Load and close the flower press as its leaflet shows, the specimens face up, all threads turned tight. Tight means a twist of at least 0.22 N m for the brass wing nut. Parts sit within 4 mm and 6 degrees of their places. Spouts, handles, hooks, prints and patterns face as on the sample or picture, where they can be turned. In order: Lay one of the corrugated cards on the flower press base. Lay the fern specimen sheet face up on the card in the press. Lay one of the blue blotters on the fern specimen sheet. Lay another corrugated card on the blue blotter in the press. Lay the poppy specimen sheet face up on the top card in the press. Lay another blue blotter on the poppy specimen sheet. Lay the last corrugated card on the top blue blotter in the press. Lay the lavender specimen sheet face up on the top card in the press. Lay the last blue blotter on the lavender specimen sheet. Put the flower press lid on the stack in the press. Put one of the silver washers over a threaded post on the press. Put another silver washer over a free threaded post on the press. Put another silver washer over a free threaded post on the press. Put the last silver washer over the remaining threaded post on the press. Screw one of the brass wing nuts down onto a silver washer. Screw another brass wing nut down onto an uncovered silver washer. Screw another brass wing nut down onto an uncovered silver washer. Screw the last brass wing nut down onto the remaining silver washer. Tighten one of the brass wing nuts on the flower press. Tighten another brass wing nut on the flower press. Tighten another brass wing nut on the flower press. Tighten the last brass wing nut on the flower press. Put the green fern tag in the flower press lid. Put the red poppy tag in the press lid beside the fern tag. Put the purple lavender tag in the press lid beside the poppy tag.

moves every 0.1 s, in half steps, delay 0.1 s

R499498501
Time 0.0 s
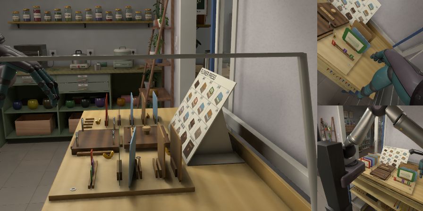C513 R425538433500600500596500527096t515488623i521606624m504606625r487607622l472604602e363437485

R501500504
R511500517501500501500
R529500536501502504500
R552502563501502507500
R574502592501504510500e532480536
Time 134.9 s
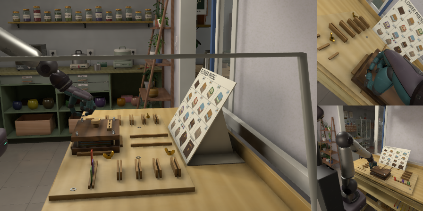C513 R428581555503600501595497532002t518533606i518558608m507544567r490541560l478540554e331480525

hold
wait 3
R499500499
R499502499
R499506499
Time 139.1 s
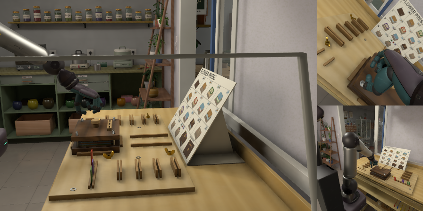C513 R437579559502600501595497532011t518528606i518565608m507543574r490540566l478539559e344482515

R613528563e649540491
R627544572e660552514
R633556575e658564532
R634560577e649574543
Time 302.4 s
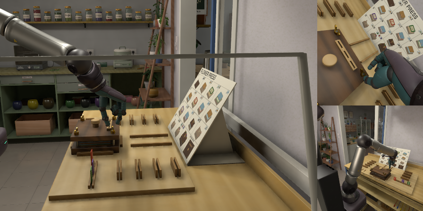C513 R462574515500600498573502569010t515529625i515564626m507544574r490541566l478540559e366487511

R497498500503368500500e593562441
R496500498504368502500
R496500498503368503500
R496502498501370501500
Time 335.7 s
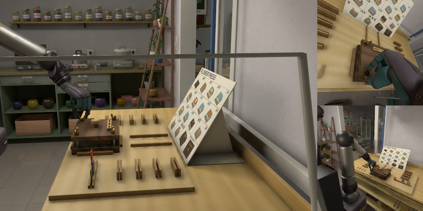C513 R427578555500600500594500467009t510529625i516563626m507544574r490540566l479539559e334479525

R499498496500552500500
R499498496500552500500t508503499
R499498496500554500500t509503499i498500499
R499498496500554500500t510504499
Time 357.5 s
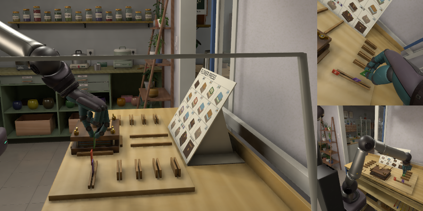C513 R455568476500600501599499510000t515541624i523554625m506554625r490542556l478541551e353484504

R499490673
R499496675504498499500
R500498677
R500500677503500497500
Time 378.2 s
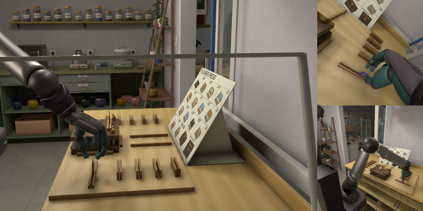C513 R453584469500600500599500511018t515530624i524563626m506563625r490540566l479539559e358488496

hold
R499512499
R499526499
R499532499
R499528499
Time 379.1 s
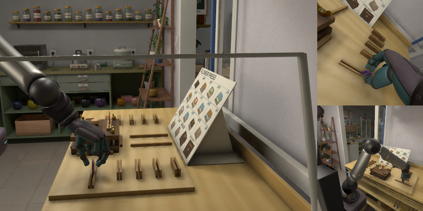C513 R453590468500600500599500511018t515530624i524563626m506563625r490540566l479539559e360490493

Rt500504500i500494500m501495500
hold
Rt500504500i500494500m500495500
Rt500504500i500494499m500495500
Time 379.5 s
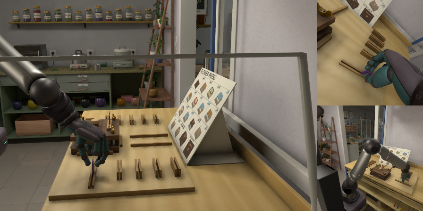C513 R453590468500600500599500511009t515534624i524558626m507558625r490540566l479539559e360490493

Ri500494500m500495500
Rt500504500i500494500m500495500
Rt500504500m500495500
Rt499500500i500498499m500499500
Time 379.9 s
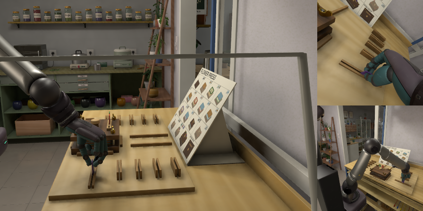C513 R453590468500600500599500511001t515537625i524552626m507553626r490540566l479539559e360490493

Rt500506498i499496498m499498498r500500499
R497500500t501513495i498494497m499495496r500500497l501501498
Rt502517493i498492497m499493496
Rt502516494r500500497l501500497
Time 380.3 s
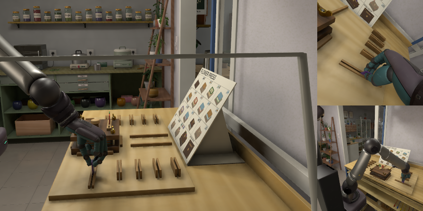C513 R453590468500600500599500511000t515538624i524551625m506552625r490540564l479539558e360490493

Ri498491497r500500497l500500498
Rr500500497l500500498
Rr500500497l500500498
R497492500
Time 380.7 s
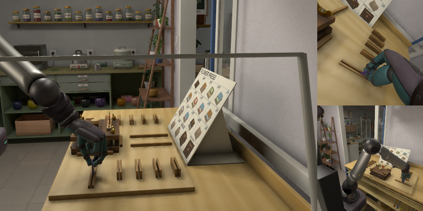C513 R453590468500600500599500511000t515538624i525551626m506552625r490540561l479539555e360490493

R497486500r500501497l500501498
R497478500
R499472501r500501498l500501498
R499470501
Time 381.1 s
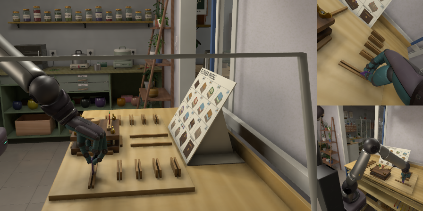C513 R453587468500600500599500511000t515538624i525551626m506552625r490541558l479540553e359489495

R499470501i497491496r500501498l500501498
R497478500
hold
Rr499501499
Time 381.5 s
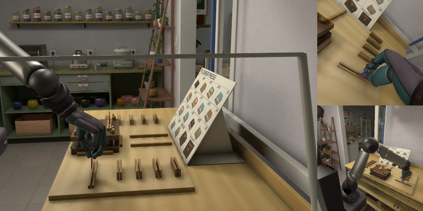C513 R453584468500600500599500511000t515538624i525550625m506552625r490542556l478541551e358488496

hold
hold
R500492514
R499484531
R501470559499502499500
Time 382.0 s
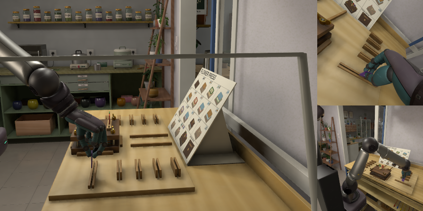C513 R454583470500600500599500511000t515538624i525550625m506552625r490542556l478542551e357487497

R505458586499504496500
R507446612
R508442630500504494500
R509446643499506493500
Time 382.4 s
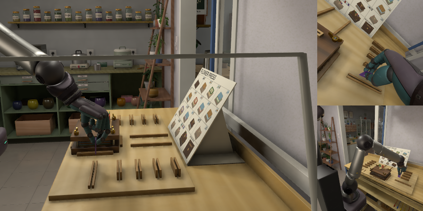C513 R455575486502600499600498509000t515538624i525550625m506552625r490542556l478542551e353483507

R509454649499506493500
R509468652499506493500
R508478650500504494500
R508490636502504493500
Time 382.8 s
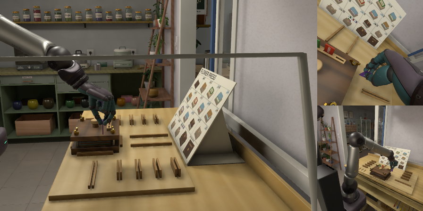C513 R456569511505600498600495505000t515538624i525550625m506552625r490542556l478542551e347481518

R506498613
R505504578502504496500
R502506548
hold
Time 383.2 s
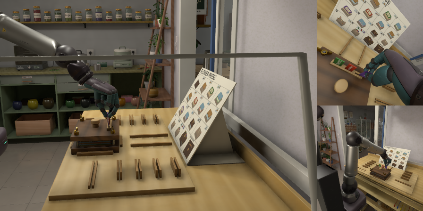C513 R457570526508600498600492504000t515538624i525550625m506552625r490542556l478542551e347481522

R498502510
hold
hold
hold
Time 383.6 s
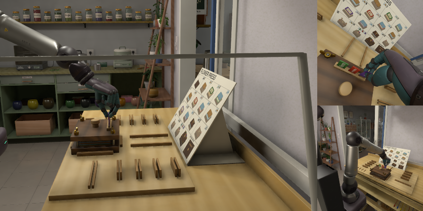C513 R457570527508600499600492503000t515538624i525550625m506552625r490542556l478542551e347481522

Rt503516494i496491496r500501500
hold
R499498496
hold
hold
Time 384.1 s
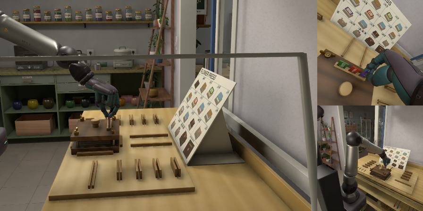C513 R457570527508600499600492503000t515538624i523551625m506552625r490543556l478542551e347481522

hold
R499500499
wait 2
R499500499500502500500
R499502499501506501500
R499506499503506503500
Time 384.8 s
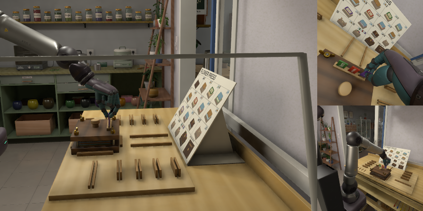C513 R458570527508600499600492503000t515538624i523551625m506552625r490543556l478542551e347481522

R497506500
R497506500
R497504500
R499506499
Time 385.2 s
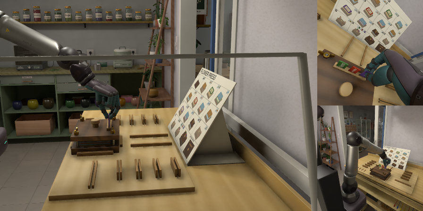C513 R458571527506600500600494500000t515538624i523551625m506552625r490543556l478542551e348481522

R499508499
R499510499
R497510500
R497510500
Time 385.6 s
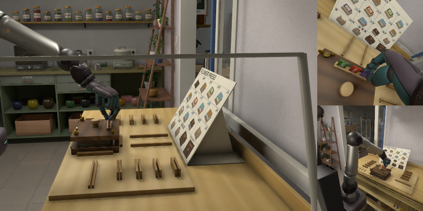C513 R458573527506600500600494500000t515538624i523551625m506552625r490543556l478542551e349481522

R499510499
R499508499
hold
R497498500
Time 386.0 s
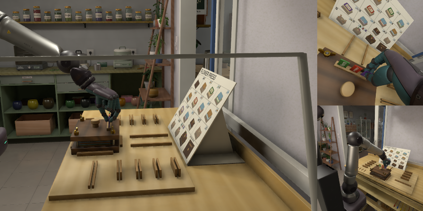C513 R458574527507600500600493500000t515539624i523551625m506552625r490543556l478542551e350481522

hold
hold
hold
hold
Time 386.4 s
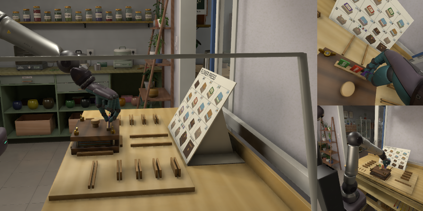C513 R458574527506600500600494500000t515538624i523551625m506552625r490543556l478542551e350481522

hold
R497500497t502510496i499494497m500496498
R497498497t500502499i500499499m500499499
Rt500498500i500502500m500502500
Rt500497500i500503500m500504500
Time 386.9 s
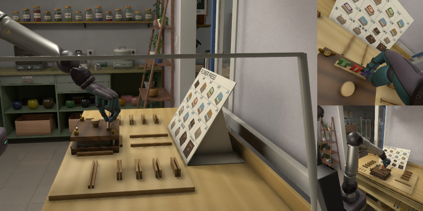C513 R458574527506600500600494500001t514537624i523552625m506553625r490543556l478542551e349481522

Rt500494500i499508500m500508500r500499501l500500501
Rt500492500i500511500m500509500r500498504l500499504
Rt501496500r500499503l500499503
Rt501499501r500499506l501498505
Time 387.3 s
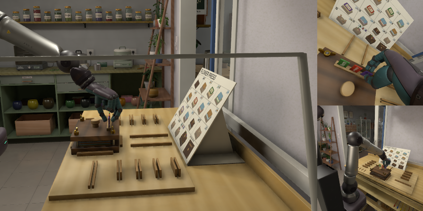C513 R458574527506600500600494500017t515530624i523562625m506563625r490542559l478541554e349481522

R499496499i501501500l501500503
R499488499r500500504l500500503
R499476499r500500502l500500502
R497460500r500500502
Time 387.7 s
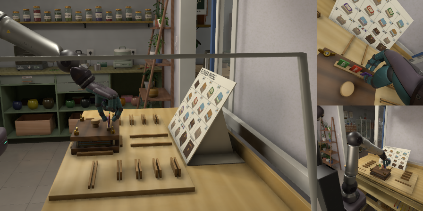C513 R458572527506600500600494500017t515531625i524563625m506564625r490541564l478540558e349481522

R497454500l501500501
R497464500l501500501
Rr500499501
R499492499l500499501
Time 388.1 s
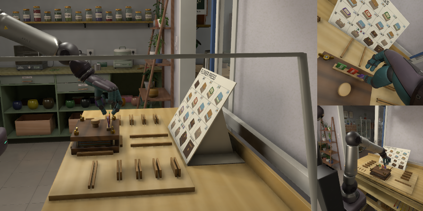C513 R458567527506600500600494500017t515531625i524563625m506564625r490541565l479540559e346480522

hold
hold
R490488493500498500500t500497499i500502500m500502500
R482474484500494503500t500485499i500514500m500514500
R470452471500490506500t500484500i500516500m500515500
